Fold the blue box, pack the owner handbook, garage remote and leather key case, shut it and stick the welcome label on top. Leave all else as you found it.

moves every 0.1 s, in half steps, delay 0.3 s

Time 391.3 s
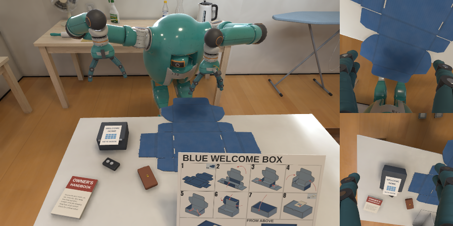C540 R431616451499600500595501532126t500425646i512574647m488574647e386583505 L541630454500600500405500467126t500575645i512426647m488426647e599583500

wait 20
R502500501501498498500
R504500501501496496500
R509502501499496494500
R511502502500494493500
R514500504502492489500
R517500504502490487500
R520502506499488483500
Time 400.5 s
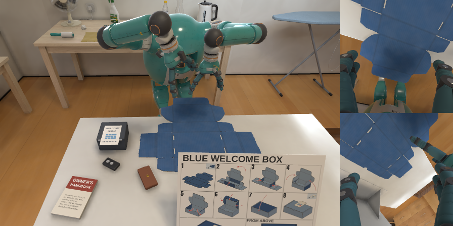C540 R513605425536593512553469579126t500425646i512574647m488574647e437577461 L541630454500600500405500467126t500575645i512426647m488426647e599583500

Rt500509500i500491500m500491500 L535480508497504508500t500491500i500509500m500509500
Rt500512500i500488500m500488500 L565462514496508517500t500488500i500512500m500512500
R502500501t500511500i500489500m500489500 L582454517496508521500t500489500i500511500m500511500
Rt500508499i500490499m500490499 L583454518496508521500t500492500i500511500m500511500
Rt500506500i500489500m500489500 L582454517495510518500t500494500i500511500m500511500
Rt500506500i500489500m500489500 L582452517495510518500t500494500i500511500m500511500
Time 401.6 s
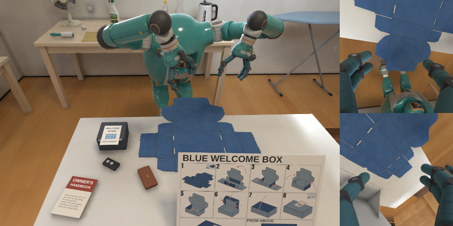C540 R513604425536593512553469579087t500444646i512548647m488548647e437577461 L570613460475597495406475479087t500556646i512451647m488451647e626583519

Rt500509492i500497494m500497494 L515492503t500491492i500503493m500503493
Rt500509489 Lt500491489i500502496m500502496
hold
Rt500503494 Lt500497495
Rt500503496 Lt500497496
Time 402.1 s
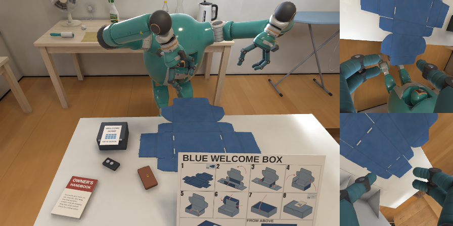C540 R513604425536593512553469579058t500458642i512534633m488534633e437577461 L585604463463592493409462485059t500542642i512466634m488466634e634584528

Rt500503499i500499500m500499500 Lt500497498 B504502494
Rt500503502i500497499m500497499 Lt500498501i500502499m500502499 B513507480
Rt500501498i500500499m500500499 Lt500500501i500499500m500499500 B526513463
R504504493502498501500i500501500m500501500 Lt500500497i500499500m500499500 B536518449
B543521440
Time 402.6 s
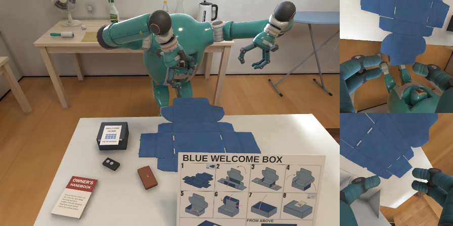C540 R513604425536593511554470579049t500466631i512532631m488532631e437577461 L585604462463593494408462486048t500534632i512468631m488468631e634584527

B543521438
B539519444
B530515457
B518509474
hold
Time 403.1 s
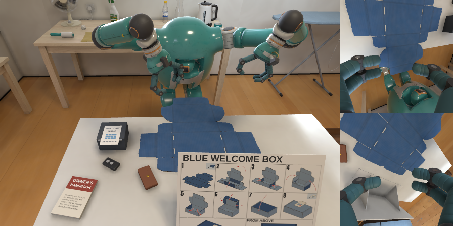C540 R499604410537593505567469567047t500467630i512532631m488532631e431577460 L577605434462593501407462503048t500533629i512468630m488468630e637584488

hold
hold
hold
hold
hold
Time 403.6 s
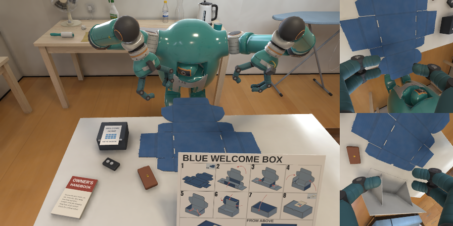C540 R491604405538593502573469561047t500467629i512532631m488532631e429577460 L571604422463593504408462511048t500534629i512468630m488468630e636584470

hold
R520536487499496502500 L477538506490496489500
R541574470498492503500 L456578509480490480500
R548590462499490504500 L447594511478488476500
R549586465498492503500e538530470 L446592513475488476500
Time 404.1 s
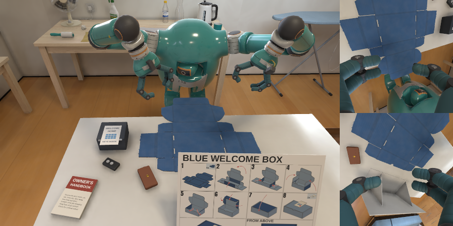C540 R491604405537593502573469561048t500467629i512532631m488532631e429577461 L571604422463593504408462511048t500534629i512468630m488468630e636584470

R548586467497492505500e542532472 L446592513475488476500
R546586466497492505500e551532469 L448590514476488478500
R549588465498490503500 L448594514478488476500
R549584465498490503500 L447592511478488476500
R548586467497492505500 L447592511475488476500
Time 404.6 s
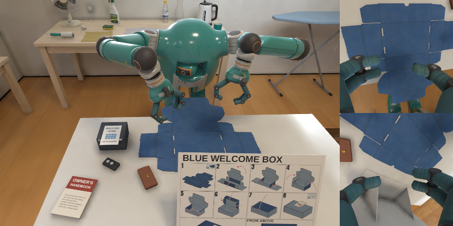C540 R502624397534594504569472567048t500467629i512532631m488532631e439585452 L559625424482597483402483507048t500534629i512468630m488468630e633588467

R548586467497492505500 L449592512475488476500
R548586467497492505500 L454590513478490479500e408534462
R545586467498492503500 L460590510483492482500
R538584470498492503500 L475584505489494488500
R530586476498494503500 L488582504494496494500
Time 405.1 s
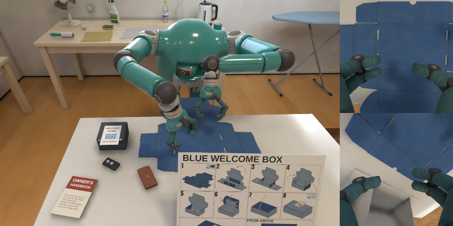C540 R516650387529596506563476574048t500467629i512532631m488532631e456597445 L544653427509591459400508496048t500534629i512468630m488468630e614596455

R518582483 L496568502
R507574490497500501500 L499554502
R502546494 L500530500
R499514497
Lt500500501
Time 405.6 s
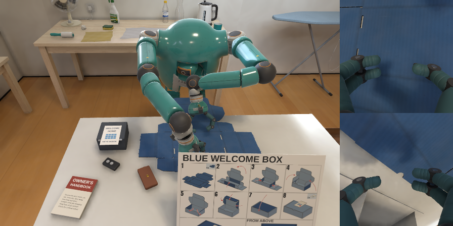C540 R525673381526596507559478578048t500467629i512532631m488532631e478610444 L539675428520585452402517490048t500534629i512468630m488468630e599608451

hold
L500502500
L500508500
L500514500
L502518501
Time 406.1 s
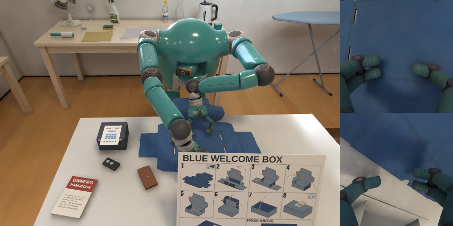C540 R525679380526596506559479578048t500467629i512532631m488532631e481614445 L538679428519585452402516490048t500533629i512468630m488468630e599610451

L503520502t500501502
L504520501t500502503
Lt500503504
hold
Lt500504505
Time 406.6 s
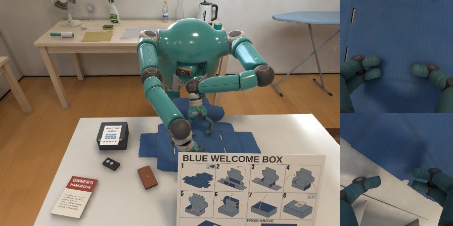C540 R525679380526596506559479578048t500467629i512532631m488532631e481614445 L538680428518585451402515490046t500531627i512468630m488468630e599611451

R501502498 Lt500505505
R502504497 L506522502
R505508496 L506526502t500506506
R504510498 L506528502t500507506
R502512497
R499514497 L508528503t500508507
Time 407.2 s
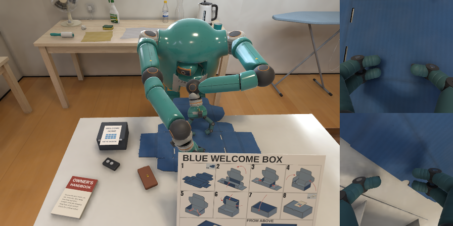C540 R525679380526596506559479578048t500467629i512532631m488532631e482614445 L538680428517585451402514490045t500530627i512468630m488468630e600611451

R501514498 Lm500500501
R499512497
R499502497 L508528503503500492500
R501502498t500499501 Lm500500501
R501502498 Lt500508506
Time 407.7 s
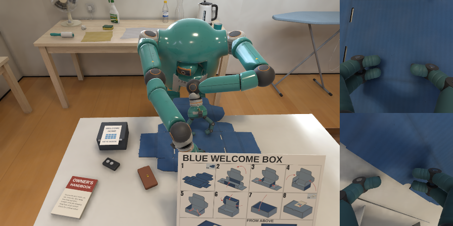C540 R526682380526596506559479578047t500468629i512532631m488532631e484616445 L537680428517585450401513490045t500530628i512468630m488468630e600611451

Rt500499501 Lt500509506
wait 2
L506530502
R501504506
R499506516
R496506521t500499500 Lt500509506
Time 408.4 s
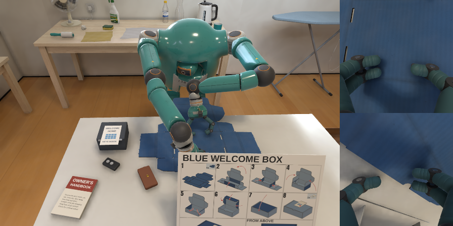C540 R526682380526596505559480578048t500467629i512532631m488532631e484616445 L538680428517585450401513490045t500531628i512468630m488468631e600611451

R497506522
R499506516
R498506511t500503500
R496502507t500506499 Lm500499501
R497498505t500507499 L507528500
